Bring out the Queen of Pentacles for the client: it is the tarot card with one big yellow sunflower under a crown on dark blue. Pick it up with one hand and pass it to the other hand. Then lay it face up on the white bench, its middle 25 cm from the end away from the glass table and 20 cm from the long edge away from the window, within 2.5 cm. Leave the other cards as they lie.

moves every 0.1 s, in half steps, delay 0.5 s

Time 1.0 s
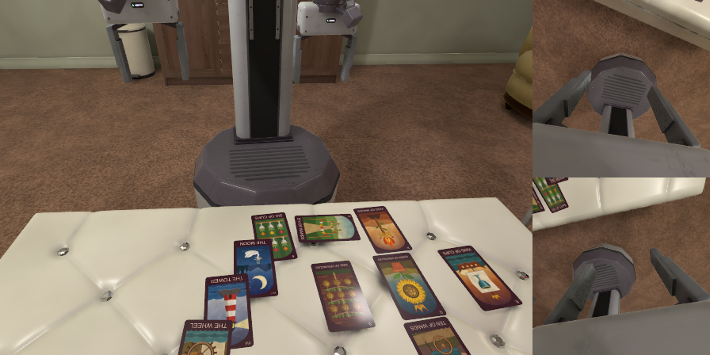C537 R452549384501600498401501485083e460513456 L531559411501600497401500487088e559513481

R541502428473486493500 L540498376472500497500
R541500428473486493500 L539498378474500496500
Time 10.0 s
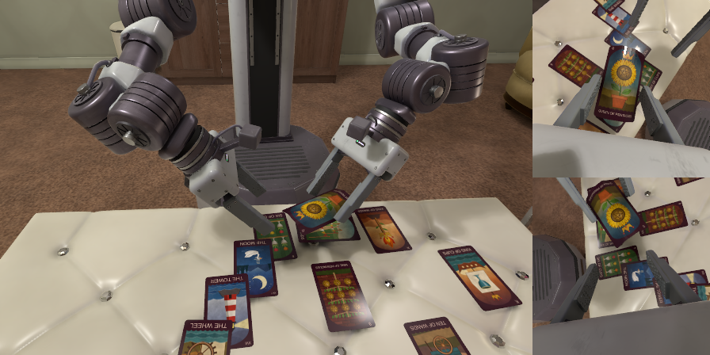C537 R502587341560579514522500402079e454519392 L523587344445579473456500590065e572533423

R534506513
R522504510 L500498502
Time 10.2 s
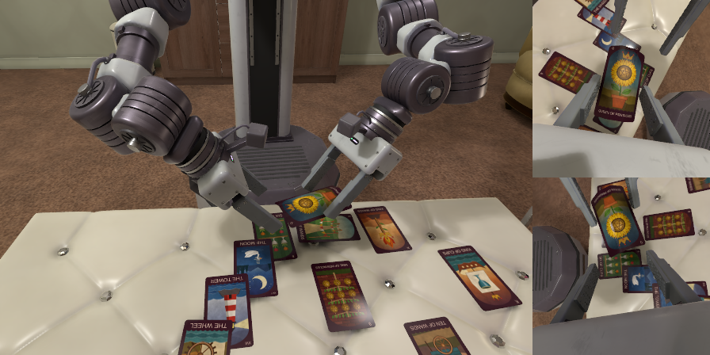C537 R505587342559579519530500405079e454516390 L521587346443579478465500594065e571531421

R511502507500502500500
hold
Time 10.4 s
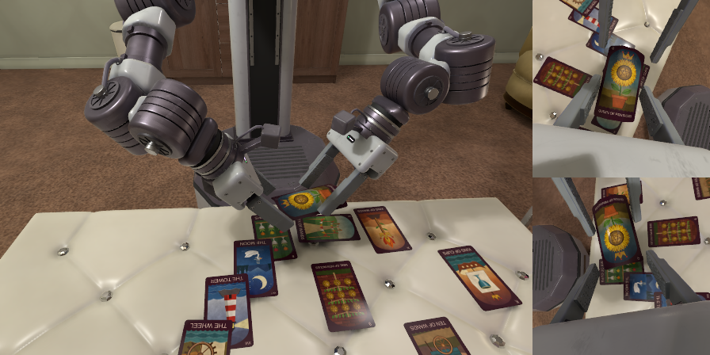C537 R511588344559579519531500405079e458518392 L519586347442579481469500595065e571530419

hold
R500496502500500500494
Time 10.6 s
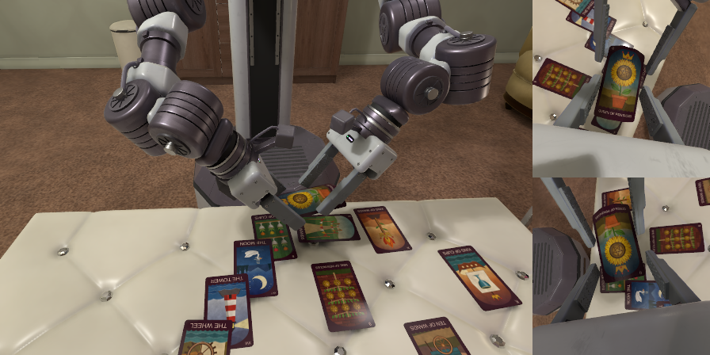C537 R514589345559579519531500405075e461520393 L519586347442579481469500595065e571530419

hold
hold
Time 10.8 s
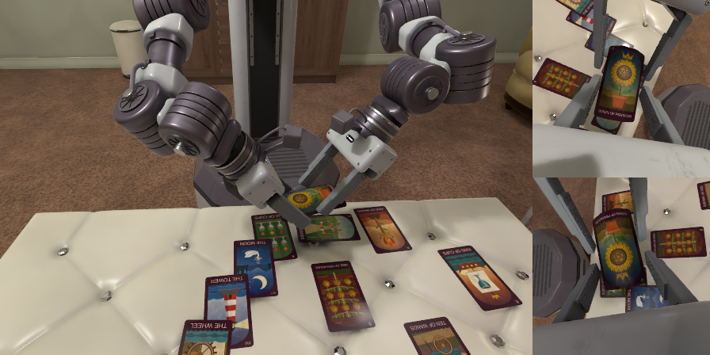C537 R515590346559579519531500405075e461520394 L519586347442579481469500595065e571530419

hold
R499496504500500500496
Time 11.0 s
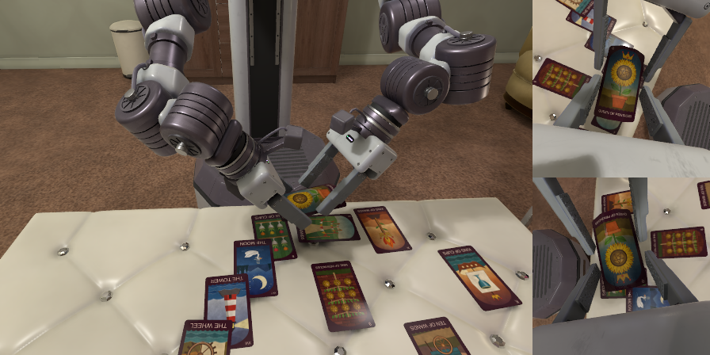C537 R515590346559579519530500405075e462520394 L519586347442579481469500595065e571530419

hold
hold
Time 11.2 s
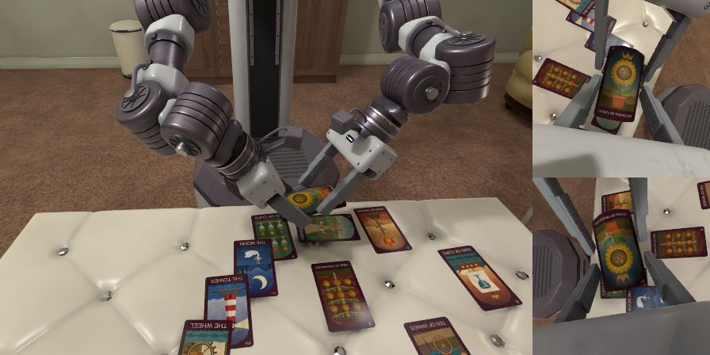C537 R515589346559579519530500405069e462520394 L519586347442579481469500595065e571530419

R501498502
hold
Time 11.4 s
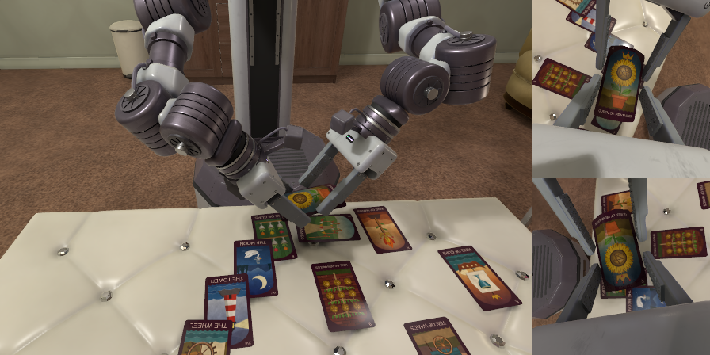C537 R515589346559579519530500405069e461520394 L519586347442579481469500595065e571530419

hold
hold
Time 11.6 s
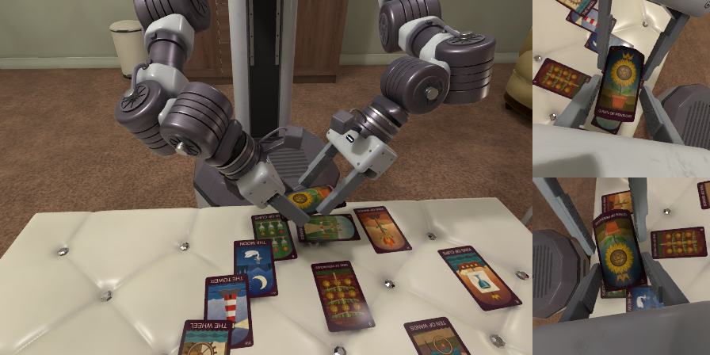C537 R515589346559579519530500405065e461520394 L519586347442579481469500595065e571530419

hold
hold
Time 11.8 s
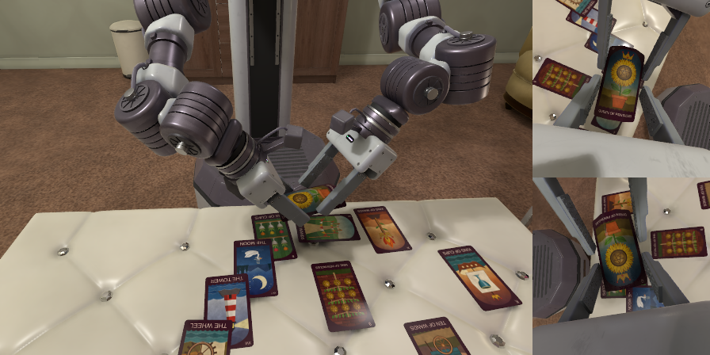C537 R515589346559579519530500405065e462520394 L519586347442579481469500595065e571530419

R499496504
hold
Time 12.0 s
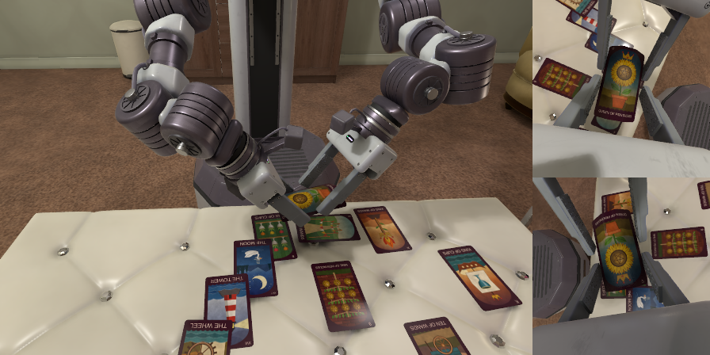C537 R515589346559579519531500405065e462520394 L519586347442579481469500595065e571530419

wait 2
L500498502500502500519
hold
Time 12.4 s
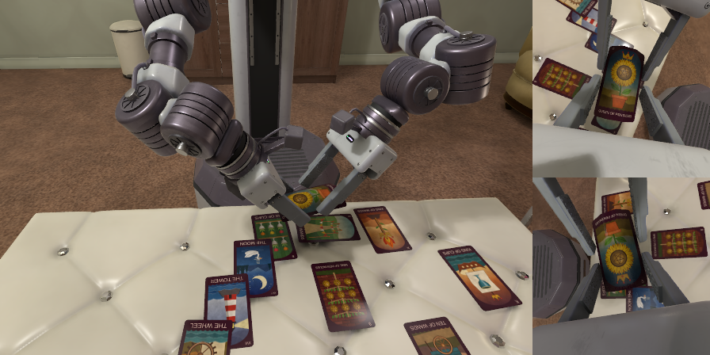C537 R515589346559579519531500405065e462520394 L519586347442579481469500595065e571530419

hold
hold
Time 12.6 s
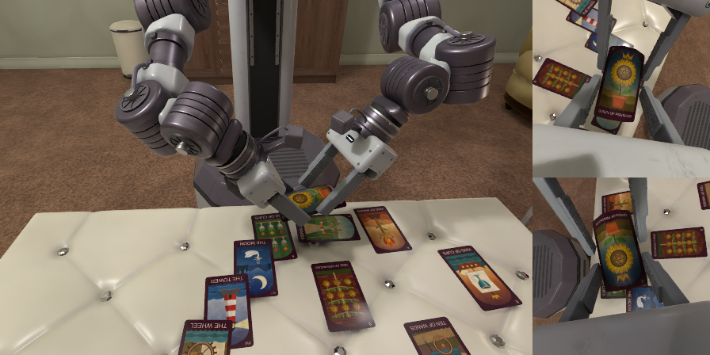C537 R515589346559579519531500405065e462520394 L519586347442579481469500595065e571530419

hold
hold
hold
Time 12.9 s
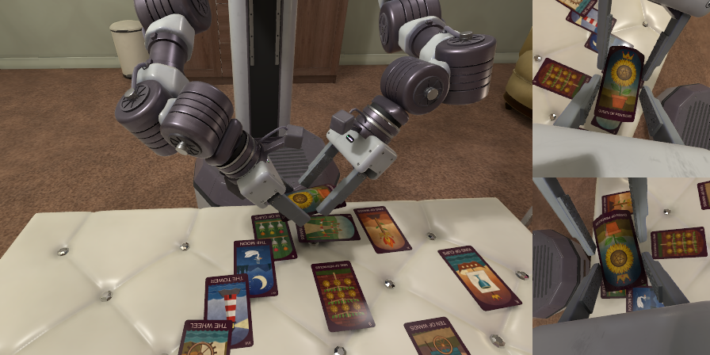C537 R515589346559579519530500405066e462520394 L519587347442579481470500595068e571530419

hold
R490496499 L505494503
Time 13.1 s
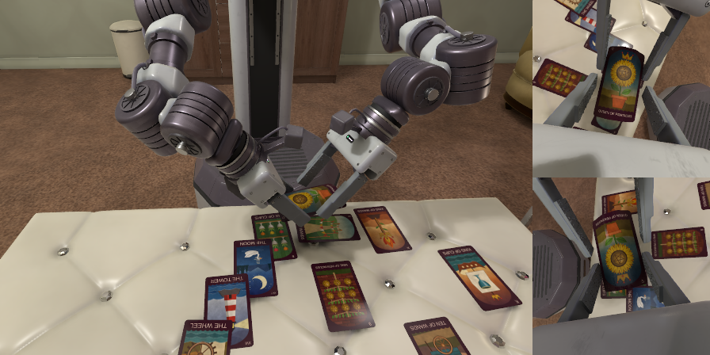C537 R515589346559579519530500405066e462520394 L519587347442579482470500595084e571530419

R475496494500502500500 L517486506e518496501
R450496485500508502500 L530476512e536492503
R427498477500516502500 L542468515e548488504
R410500471501526502500 L547466516e552484507
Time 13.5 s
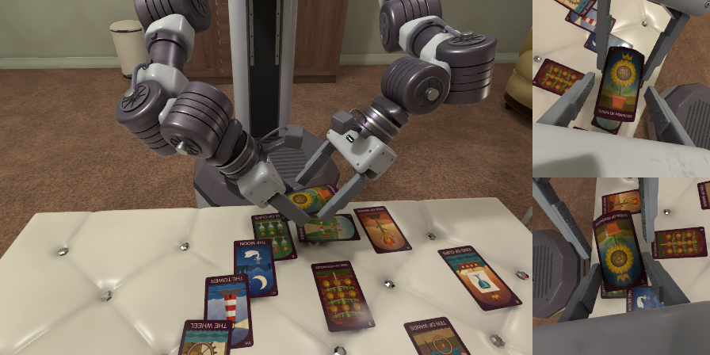C537 R515589346559579519530500405066e462520394 L519586347442579481470500595084e571530419

R403502469501534504500 L546466516e552482505
R403502467501540504500 L540470514e550480505
